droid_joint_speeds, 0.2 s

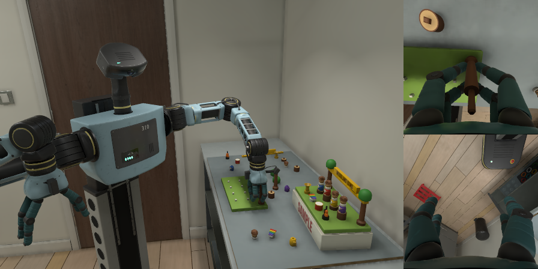R joints 115 101 -83 134 -71 116 127, 280 -370 270, 0 0 -100, 0 100 0, 112, tips 19 -66 131, 19 66 131, -19 66 131, -19 -66 131. L joints 98 71 -114 111 -94 73 -2, 428 321 55, 0 0 -100, 75 -67 0, 10, tips 19 14 130, 19 -12 131, -19 -5 128, -19 5 128. Torso joints 671. Base. Camera 926 -560 652, -63 71 -30, 76 65 -5

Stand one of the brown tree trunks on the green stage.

[0.00, 0.00, 0.00, 0.00, 0.00, 0.00, 0.00, 0.00, 0.000, 0.000, 0.000, 0.000, 0.000, 0.000, 0.000, 0.000, 0.000, 0.000, 0.000, 0.000, 0.00, 0.00, 0.00, 0.00, 0.00, 0.00, 0.00, 0.87, 0.001, 0.082, 0.027, 0.000, -0.127, 0.055, 0.000, -0.086, 0.038, 0.000, 0.086, 0.037, 0.000, 0.000, 0.000, 0.00]
